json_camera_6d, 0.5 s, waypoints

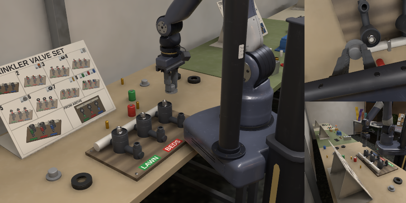R 68 -54 1258, 5 89 45, -62 38 -68, 27. Base. Camera 646, -5 -89 -44
{"arm": {"position": [0.068, -0.054, 1.258], "rotation": [0.781, 0.246, -0.574, -0.622, 0.385, -0.682], "gripper": 0.027}, "base": [0.000, 0.000, 0.000]}

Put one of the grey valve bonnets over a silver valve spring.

{"arm": {"position": [0.043, -0.036, 1.234], "rotation": [0.782, 0.243, -0.574, -0.621, 0.379, -0.685], "gripper": 0.019}, "base": [0.000, -0.001, 0.000]}
